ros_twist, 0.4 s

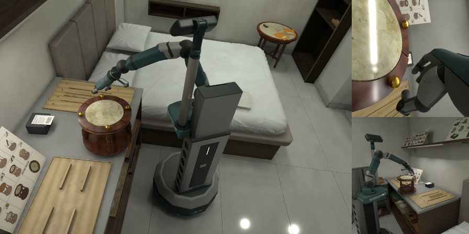R 233 593 1062, 42 11 -90, -25 97 1, 26, tips 16 19 106, 16 76 108, 6 43 74. Base. Camera -960 663 2048, 63 -31 -71, -34 -93 11

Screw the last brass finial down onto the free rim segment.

twist: {linear: {x: 0.003, y: 0.005, z: -0.004}, angular: {x: 0.00, y: -0.06, z: 0.07}}
gripper: {position: 0.024}
thumb: {thumb_x: 0.001, thumb_y: 0.002, thumb_z: 0.000}
index: {index_x: 0.002, index_y: -0.014, index_z: -0.013}
middle: {middle_x: 0.000, middle_y: 0.000, middle_z: -0.007}
cmd_vel: {linear: {x: 0.000, y: 0.000}, angular: {z: 0.000}}
